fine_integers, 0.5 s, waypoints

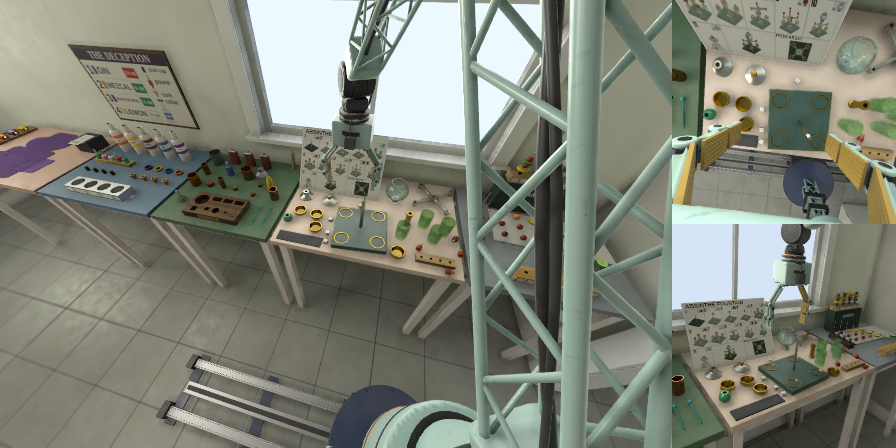R 718 342 249, -1 0 -100, 0 -100 0, 153. Base. Camera 56 229 775, 64 16 -75, 25 -97 0
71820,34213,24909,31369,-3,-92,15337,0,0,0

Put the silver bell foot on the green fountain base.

78083,44674,22564,31409,-27,36,7006,3,-4,-1
